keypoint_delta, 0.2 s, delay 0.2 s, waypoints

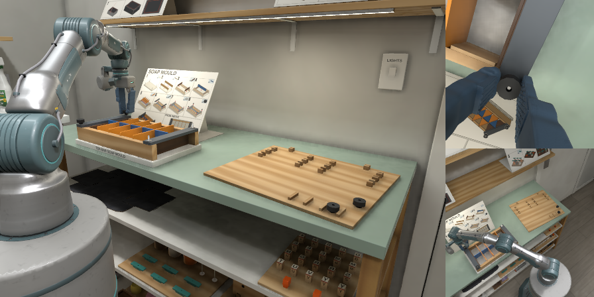R -422 260 1338, 0 100 0, -88 0 48, 25. Base. Camera 359, 0 30 95, 100 -1 0

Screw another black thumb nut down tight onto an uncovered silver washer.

R507500506467499502540499499 B500501500
